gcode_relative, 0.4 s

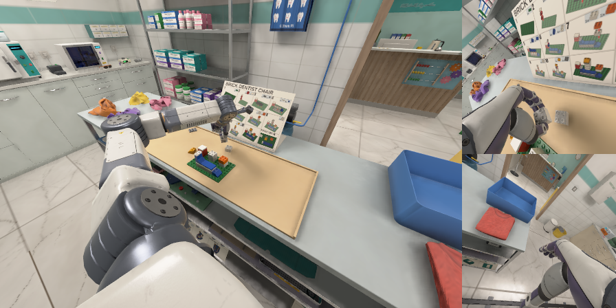R 351 -486 308, 0 0 -100, 100 0 0, 96, tips 15 -12 123, 21 106 124, 4 106 125, -13 107 122, -28 104 102. L 478 598 95, 0 1 -100, -36 -93 -1, 25, tips 15 -28 124, 25 -68 125, 7 -68 125, -10 -42 56, -22 -42 51. Base. Head 52 39. Camera 103 67 518, 48 61 -63, 78 -62 0

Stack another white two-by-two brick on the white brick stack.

T2 G91 G1 X-43.8 Y-12.5 Z-0.2 A-0.2 B0.0 C-22.8 S10.4
